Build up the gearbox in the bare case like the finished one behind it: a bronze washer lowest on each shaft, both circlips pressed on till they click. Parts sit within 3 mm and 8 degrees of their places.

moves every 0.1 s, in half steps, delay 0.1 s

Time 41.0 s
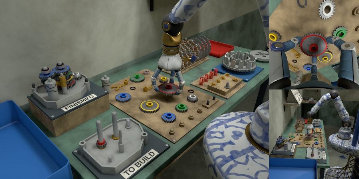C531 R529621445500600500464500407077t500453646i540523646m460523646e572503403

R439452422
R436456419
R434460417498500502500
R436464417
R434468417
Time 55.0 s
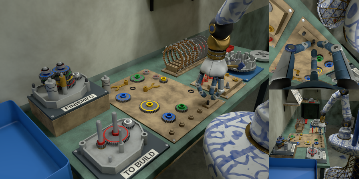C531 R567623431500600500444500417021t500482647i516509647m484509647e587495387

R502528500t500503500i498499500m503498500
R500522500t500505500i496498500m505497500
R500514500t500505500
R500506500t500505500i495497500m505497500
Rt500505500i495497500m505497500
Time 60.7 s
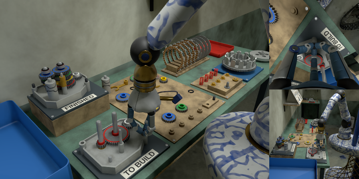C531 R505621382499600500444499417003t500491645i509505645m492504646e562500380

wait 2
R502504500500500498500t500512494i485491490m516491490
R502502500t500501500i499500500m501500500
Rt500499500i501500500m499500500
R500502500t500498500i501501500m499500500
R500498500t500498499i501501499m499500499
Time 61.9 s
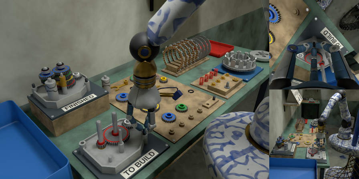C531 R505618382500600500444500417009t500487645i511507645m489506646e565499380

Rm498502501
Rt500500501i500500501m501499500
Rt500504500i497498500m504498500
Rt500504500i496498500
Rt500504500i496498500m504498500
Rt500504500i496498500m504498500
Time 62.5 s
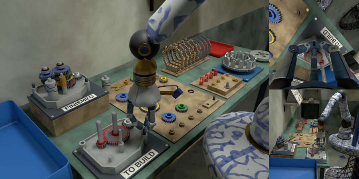C531 R505617382500600500444500417006t500489646i510506646m491505647e565499380

Rt500504500i496498500m504498500
Rt500504500i496497500m504498500
R500506500t500503499i496497498m505497498
R500512500t500505498i494496497m506496497
R500514500m507496496
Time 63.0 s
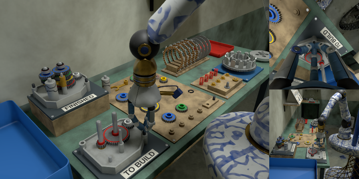C531 R505617382500600500444500417000t500492647i507504648m493504648e565499380

R502518500t500507496i491495495m509495495
R502522500
R502522500
R502520500t500507497
R502518500
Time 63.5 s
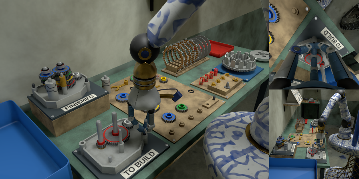C531 R505619382499600500444500417000t500492647i507503647m494503646e563500380

R502510500
R502502500
R502500500498500498500
hold
hold
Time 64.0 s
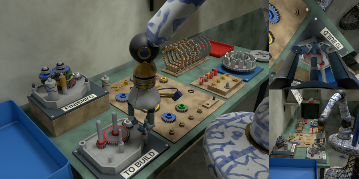C531 R505619382500600500444500417000t500493647i507503647m494504647e564500380

R507492505i491495495
R518482514t500503497i495498496m505497496
R542482534t500495499i503502498m497502498
R564490550500498500500t500489500i509505500m491505500
R577498560m490505500
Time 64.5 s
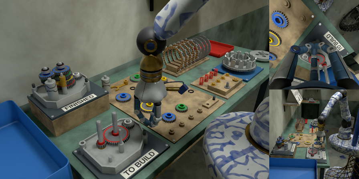C531 R511616387500600499444499417002t500491646i508504646m493504646e569498380

R582500565502496498500i507504501
R584502567502496498500
R584502567
R584502567500496498500
R584504567
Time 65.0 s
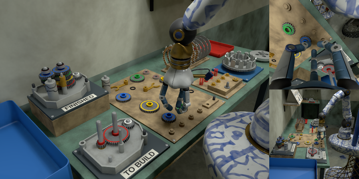C531 R534616406500600499446499416020t500482647i516509646m484509646e582494379

R584506567502496498500
R584506567502496498500
R584506567
R584506567500496498500
R584508567
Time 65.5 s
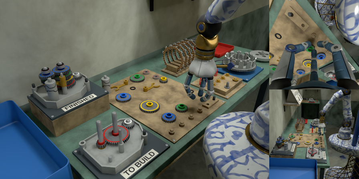C531 R557618424499600499449499414021t500482647i516509646m484509646e587494380

R582512565502498498500
R570514555502498496500
R553514543
R529510524
hold
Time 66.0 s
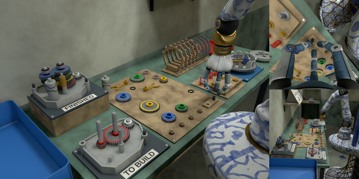C531 R574621438500600499451499413021t500482647i516509646m484509646e588495389

R500500502
hold
hold
hold
R498512500502500502500
R498526500
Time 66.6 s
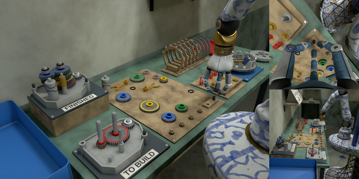C531 R575621439501600499451500413021t500482647i516509646m484509646e588496390

R498530500
R498528500t500503500i498499500m502499500
R500522500t500506500i496498500m504498500
R500516500i496498500
Rt500506500i496498500m504498500
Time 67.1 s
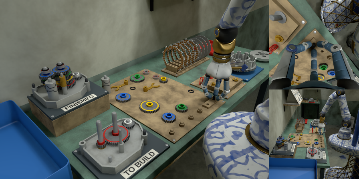C531 R574629439500600500451500413017t500484647i515508647m485508646e586498396

Rt500506500i496498500m504498500
Rt500506500i496498500m504498500
Rt500501500i495497500m504498500
Rt500504497i495497497m504498497
Rt500509494i490494493m510494493
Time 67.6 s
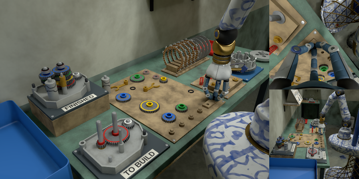C531 R574629439500600500451500413007t500491648i511506648m489506647e586498397

Rt500514492i484491489m516491489
Ri484491489
R500498500t500515492i482490488m518490489
R498482498t500516491i480489486m520489487
R493464495m520489486
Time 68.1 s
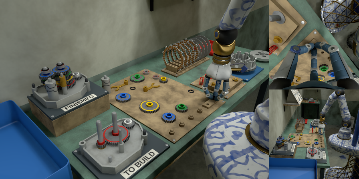C531 R574629439500600500451500413004t500492646i509505646m490505646e586498397

R472456484
R447454471i480488486m520488486
R428452461
R417452455
R413456453
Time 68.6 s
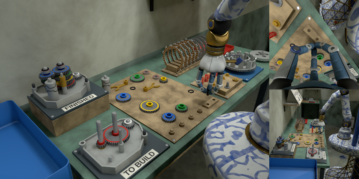C531 R564618433500600501451501413003t500493646i509504646m490505646e588494384

R412458450i479492486
R410460450
R408462450i479494487
R408466450i482492488
R408468448498498504500t500512492m517490488
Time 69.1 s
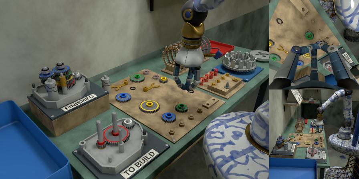C531 R540606419501600501451501413000t500496644i507503644m493504644e588493376

R427476458t500500502i499500502m500500502
R464488481498500502500
R490498497i497499501m501499502
Ri494498499m504497500
R500500500500500500500i495498499
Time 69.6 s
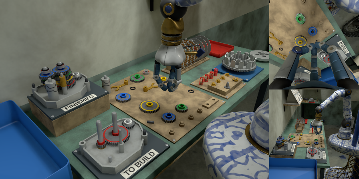C531 R525601411500600501451500413001t500495647i509504648m491505647e585494377

Rt500505497i493497496m506497496
Rt500505498i493497496m506497496
Ri493497496
Rt500505498
hold
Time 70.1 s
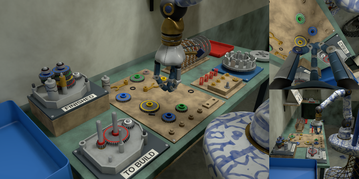C531 R525601411500600501451500413000t500495647i508504648m493505647e585494377

Rt500504498i494497497
Rm505497497
Ri494498497
hold
hold
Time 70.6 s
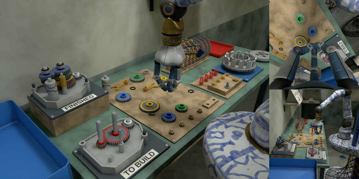C531 R525601411500600501451500413000t500495647i508504648m493505647e585494377

R501498520t500502498i496498497m503498498
R504500545498502500500t500492500i504503499m495503499
R505506569498504500500t500479500i515510500m485509500
R505512587500506500500t500474500i519512500m481511500
R506518596502506500500
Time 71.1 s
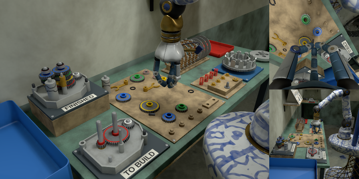C531 R526602420500600499450499413011t500487647i512507647m488507646e582495381

R508520598502506500500
R508522598502506500500t500498500
R508524596502506500500
R508526596502508500500t500501500i500499500
R506526596502508500500m500499500
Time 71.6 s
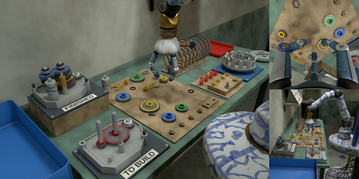C531 R527607446500600499445499416047t500468647i527516647m473516647e574500397

R506530594502506500500
R506534594502506500500
R505538589502506500500
R504542583502506500500
R504544563
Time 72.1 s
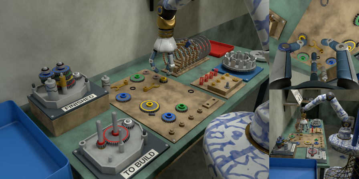C531 R528616472500600499440499420046t500469647i527515647m473515647e568512416

R503540541502504502500
R501524520
R499506506502500500500
hold
hold
